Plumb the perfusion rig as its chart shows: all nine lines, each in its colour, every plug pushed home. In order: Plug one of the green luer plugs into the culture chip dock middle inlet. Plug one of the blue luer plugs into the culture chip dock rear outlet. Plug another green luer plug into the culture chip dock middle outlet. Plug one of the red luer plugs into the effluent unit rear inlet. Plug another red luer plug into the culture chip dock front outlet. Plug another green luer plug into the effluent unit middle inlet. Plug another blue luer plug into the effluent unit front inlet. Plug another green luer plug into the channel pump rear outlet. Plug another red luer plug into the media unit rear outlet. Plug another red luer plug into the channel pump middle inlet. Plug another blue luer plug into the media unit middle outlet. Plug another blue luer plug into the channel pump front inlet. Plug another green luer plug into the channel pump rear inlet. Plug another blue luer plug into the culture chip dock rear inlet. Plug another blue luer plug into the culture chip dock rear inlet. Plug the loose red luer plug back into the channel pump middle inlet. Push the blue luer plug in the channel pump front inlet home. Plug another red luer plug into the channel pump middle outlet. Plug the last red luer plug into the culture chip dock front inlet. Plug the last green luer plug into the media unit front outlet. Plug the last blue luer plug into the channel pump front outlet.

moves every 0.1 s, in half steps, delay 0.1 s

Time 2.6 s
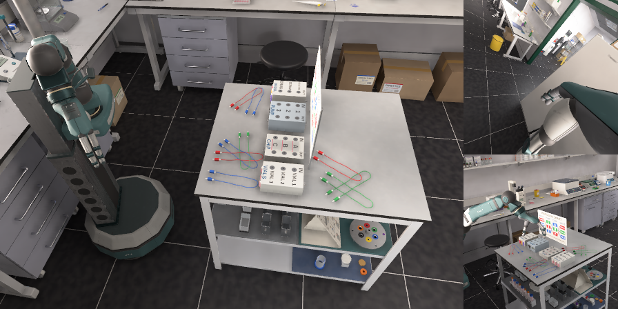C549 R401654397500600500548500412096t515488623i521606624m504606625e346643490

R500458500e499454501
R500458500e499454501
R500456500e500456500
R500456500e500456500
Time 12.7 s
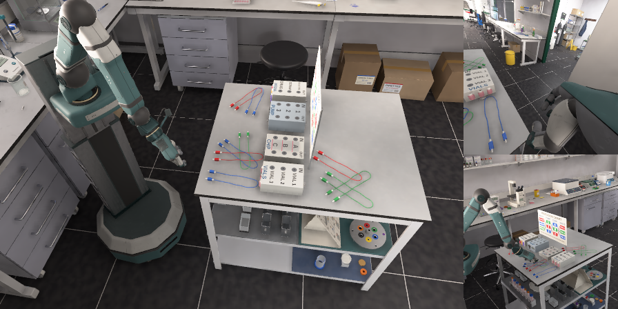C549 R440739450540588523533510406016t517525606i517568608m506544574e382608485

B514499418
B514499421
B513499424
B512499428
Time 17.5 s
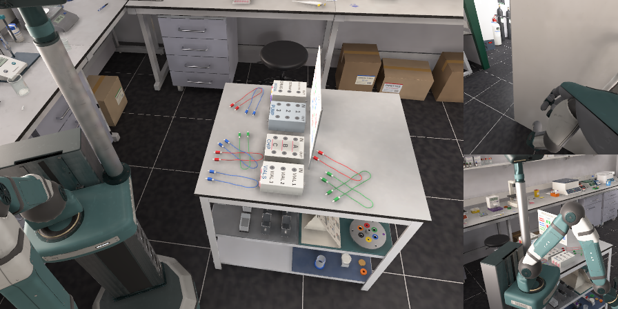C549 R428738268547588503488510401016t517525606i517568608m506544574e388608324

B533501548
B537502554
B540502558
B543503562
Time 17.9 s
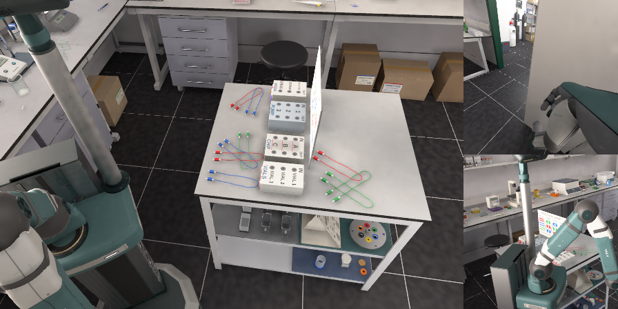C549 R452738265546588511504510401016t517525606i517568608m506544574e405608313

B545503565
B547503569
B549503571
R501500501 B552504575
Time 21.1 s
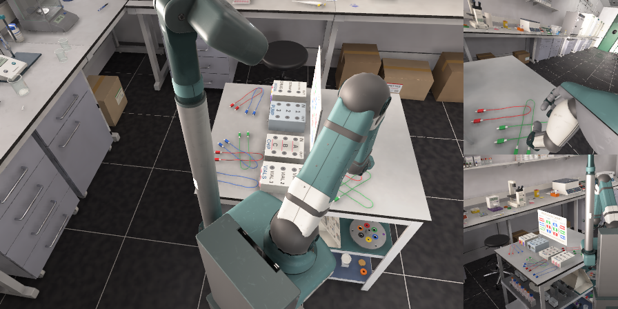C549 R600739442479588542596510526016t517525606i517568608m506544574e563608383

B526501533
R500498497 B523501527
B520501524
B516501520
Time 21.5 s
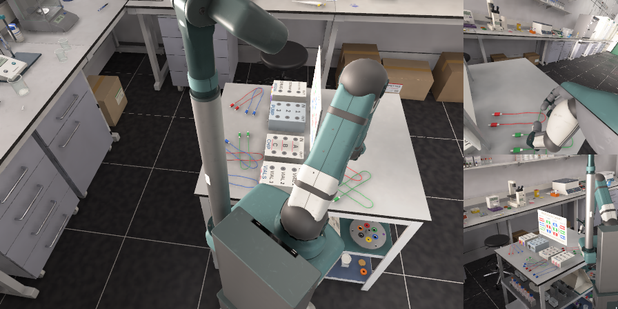C549 R596738457475588540593510536016t517525606i517568608m506544574e566608396

B513501515
B509501511
B505501507
R501500499
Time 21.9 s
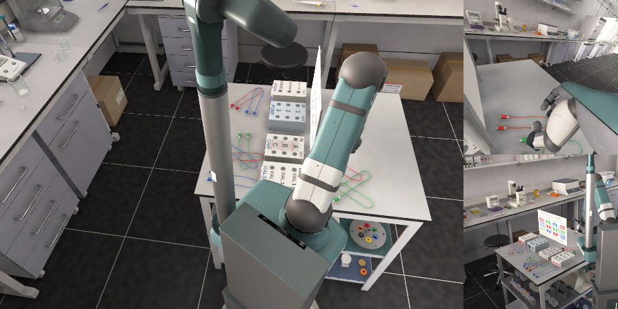C549 R594739463474588538591510540016t517525606i517568608m506544574e567608402

hold
hold
hold
hold
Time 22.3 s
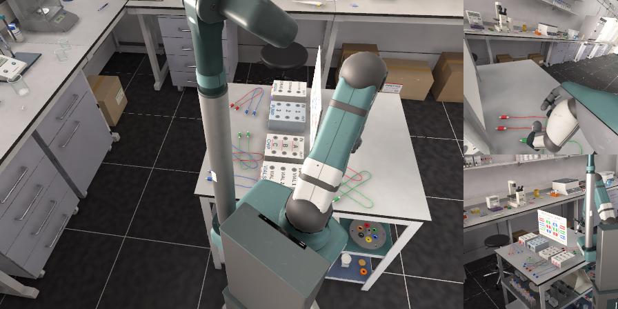C549 R594738463474588538591510540016t517525606i517568608m506544574e567608402

hold
hold
hold
R500498500 B500500500
R500492497
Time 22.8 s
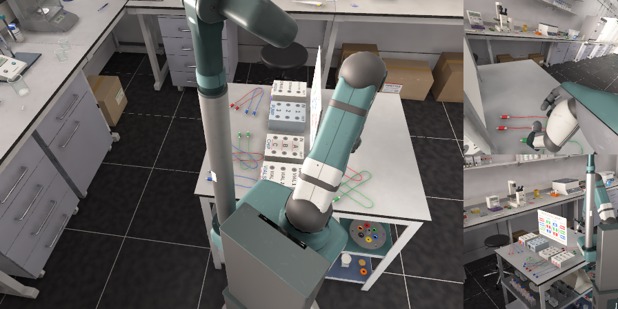C549 R594739464473588538591510540016t517525606i517568608m506544574e567608402

R500482492499498499500
R502472476496494493500
R503470460492488489500
R505484445487482481500
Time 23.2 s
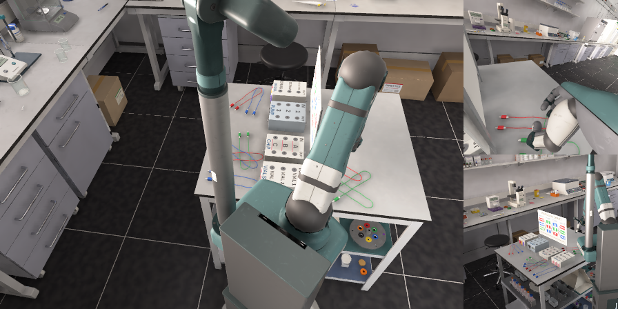C549 R594735461475589537590508542016t517525606i517568608m506544574e565606399

R505504436485478479500
R505528436483476477500
R505544445482476479500
R503556455483476480500
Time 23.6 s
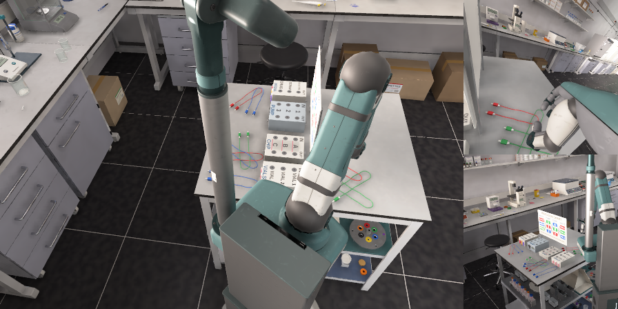C549 R596735449484596525584500554016t517525606i517568608m506544574e565603394

R503562463483474480500
R502566467483474480500
R500566475485472481500
R499566482485472481500
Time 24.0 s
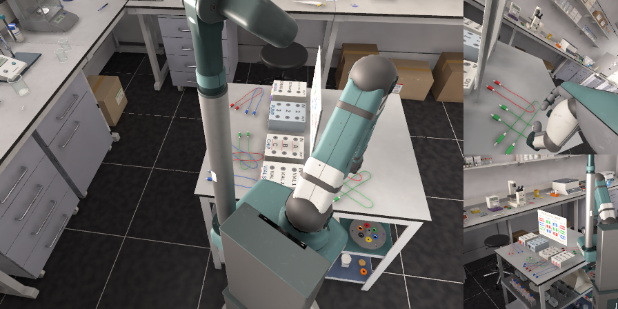C549 R597748440495599511572496569016t517525606i517568608m506544574e573610401

R500566486485472481500
R500566489486472483500
R500566492486472483500
R497564494486472483500
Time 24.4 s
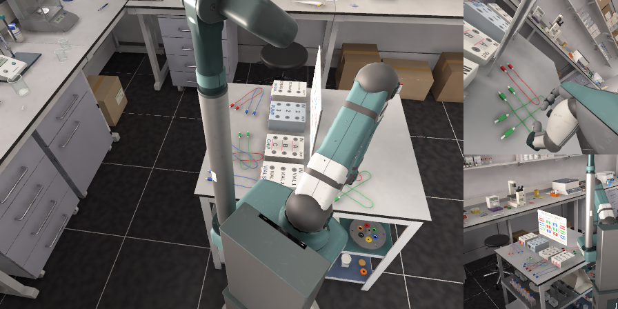C549 R597762436507600500556496583016t517525606i517568608m506544574e581622410

R496562496487474484500
R497558497490478487500
R499550499492482489500
R499536499493488493500
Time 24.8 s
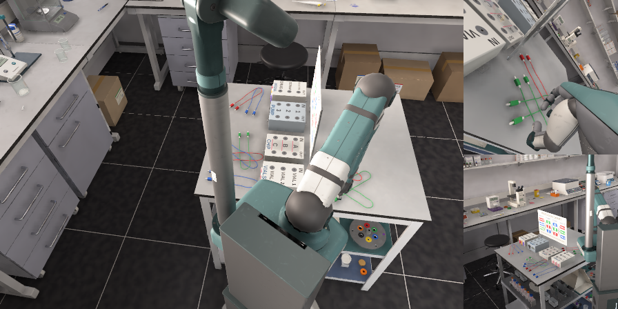C549 R597775435519598494539499592016t517525606i517568608m506544574e585635418

R500524500496492496500
hold
hold
hold
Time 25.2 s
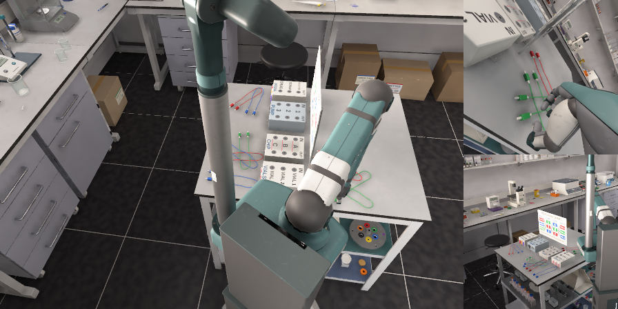C549 R597781435523597492533501595016t517525606i517568608m506544574e587641421

hold
R500502503501496496500
R501506504500490489500
R504510507499482484500
R504512507497478480500
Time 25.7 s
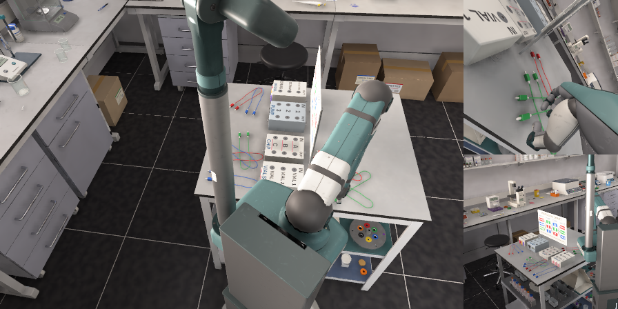C549 R597781435526596493529499596016t517525606i517568608m506544574e587643421

R506512509497476475500
R506512509497474475500
R506514509497476475500
R506514509497476475500
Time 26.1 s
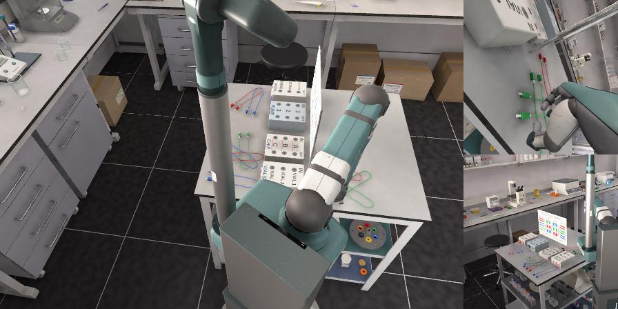C549 R599783437543590497512497599016t517525606i517568608m506544574e587648424

R507514507497478475500
R506514506497480477500
R500518503499486484500
R496518499500492492500
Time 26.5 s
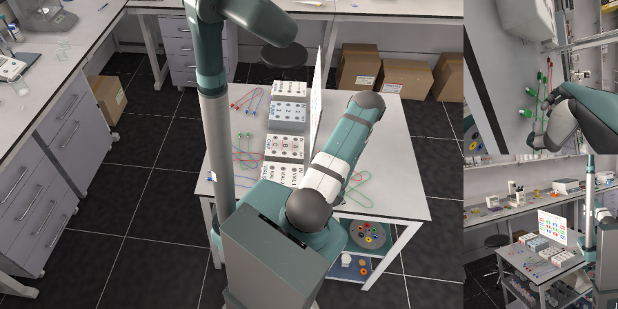C549 R601786439558582503496499600016t517525606i517568608m506544574e587655426

R489514491500496497500
R483508488
R483502488500498500500
R485500490500498500500
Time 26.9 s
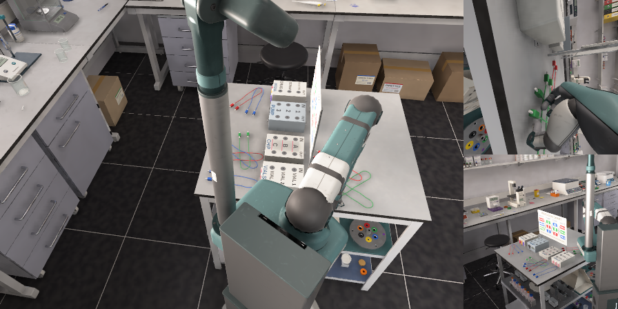C549 R599789438561579505492499600016t517525606i517568608m506544574e587660428

hold
hold
hold
R499502499
R494502497499498499500
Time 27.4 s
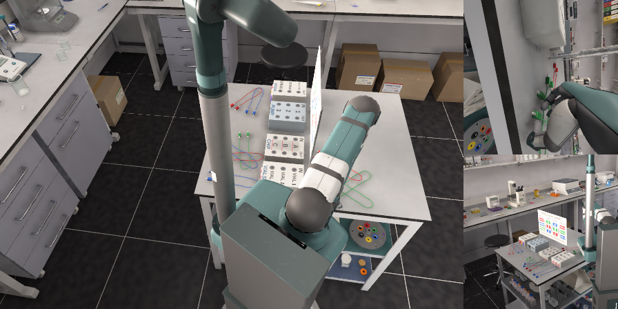C549 R597789437561579506491499600016t517525606i517568608m506544574e587661428

R494504497
R497504497
hold
hold
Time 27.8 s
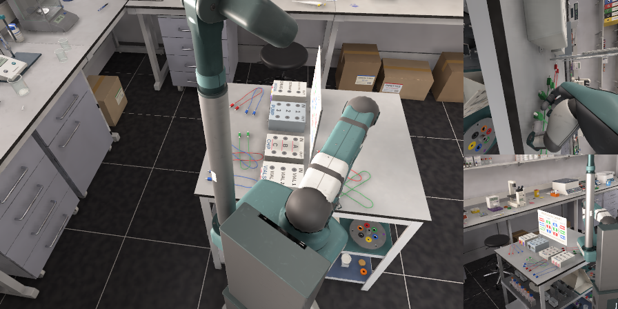C549 R596790436561579506490500600016t517525606i517568608m506544574e586662429

R500502500t501505500i501495500
hold
Rt500504500i500495500
Rt500502500i501494500
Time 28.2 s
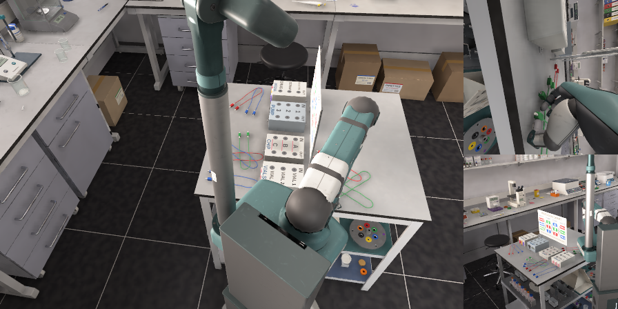C549 R596790436561579506490500600011t518529606i518566608m506544574e586662429

Ri501494500
Rt500502500i501494500
Rt500503500i501494500
Rt500503500i501494500
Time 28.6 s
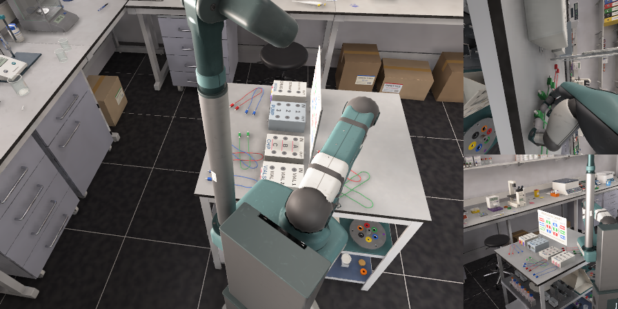C549 R596790436561579506490500600005t518531607i518559608m506544574e586662429

Rt500500499i500498498
Ri500499498m500500498
Rm500500497
Rt500502500i500498500
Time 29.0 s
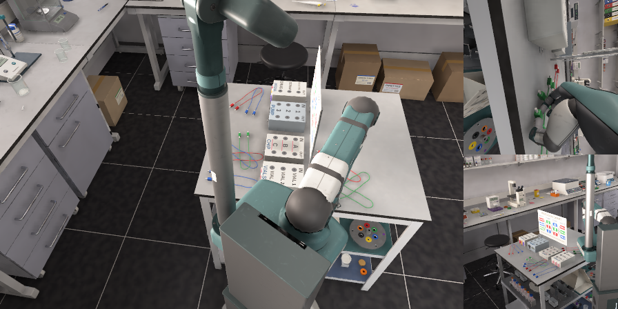C549 R596790436561579506490500600004t518532606i519557608m506544574e586662429

Rm500500498
hold
Ri500498499
hold
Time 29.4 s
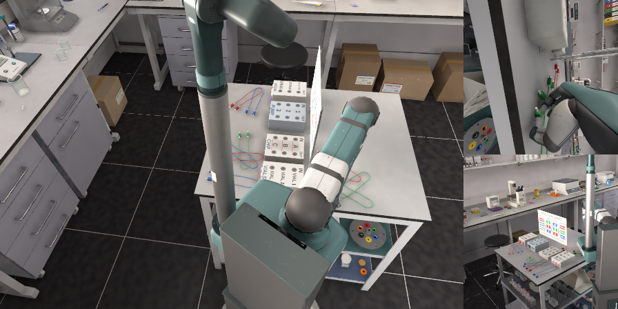C549 R596790436561579506490500600002t518533606i518557609m506544571e586662429

hold
hold
hold
R500500500500506506500
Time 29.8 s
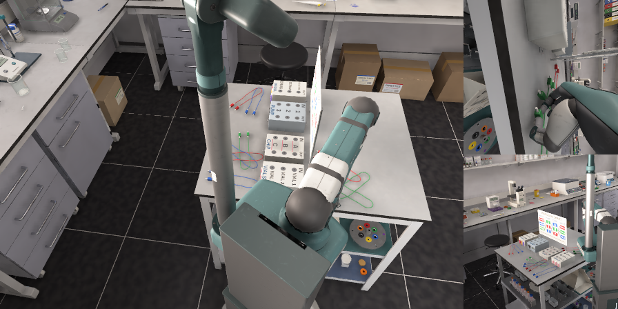C549 R596790436561579506490500600002t518533607i518557609m506544571e586662429

R500500500500512514500
R503502500500518523500
R503502500500522528500
R503502500501526530500
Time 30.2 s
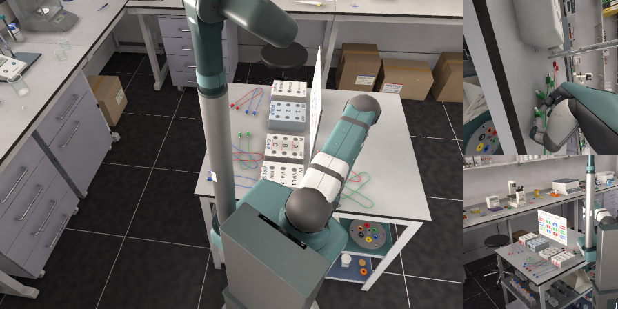C549 R596790436552586501500499600002t518533607i518557608m506544571e587658427

R503502500502528528500
R501502499504530527500
R501502499505530526500
R501502499505530526500
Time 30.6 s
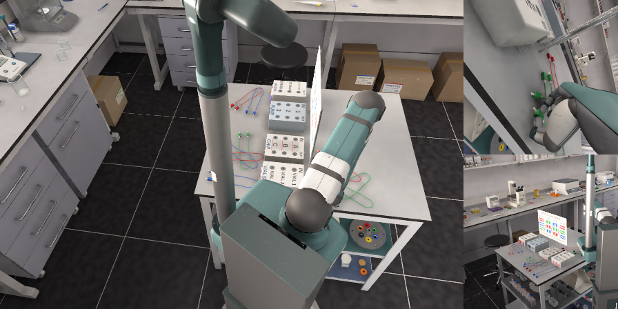C549 R596791436535593495518499598002t518533607i518557608m506544571e587654426

R503502500507532524500
R501502499508532523500
R503502497510532521500
R503502497511532520500
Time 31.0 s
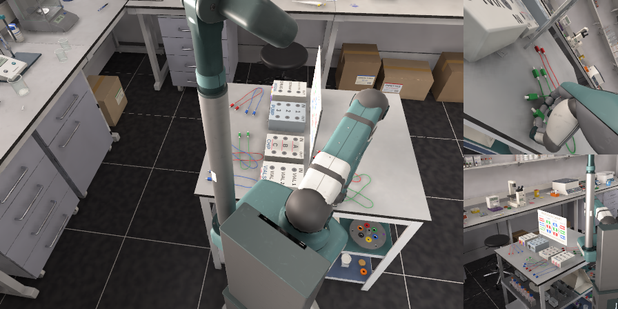C549 R595791435517598493539499592002t518533607i518557608m506544571e589652424

R503502497511532520500
R501502499513532519500
R501502499514532517500
R501500499517534517500
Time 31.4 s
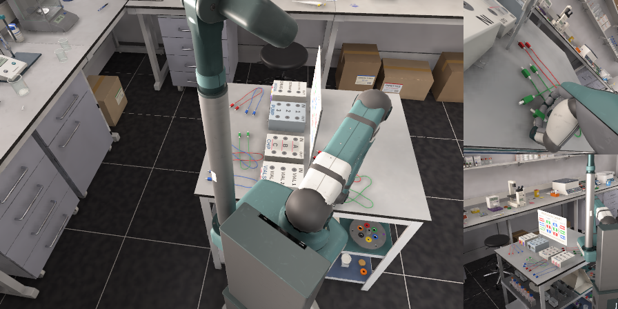C549 R595791435501600499560500580002t518533607i518557608m506544571e590652423

R503500497517534517500
R501502496517532517500
R500502497517532514500
R500502497520530514500
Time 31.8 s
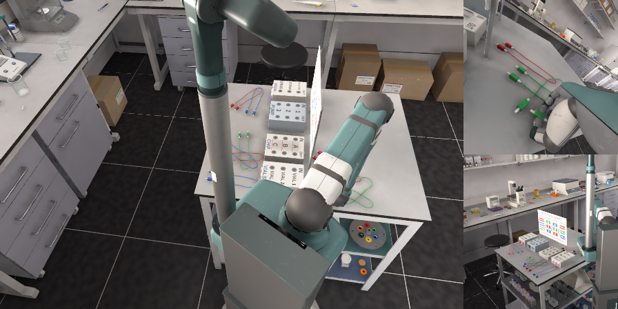C549 R595791436490599512577500563002t518533607i518557608m506544571e592653422

R500502497521530513500
R500502497522530512500
R500502497525530512500
R500502497527528510500
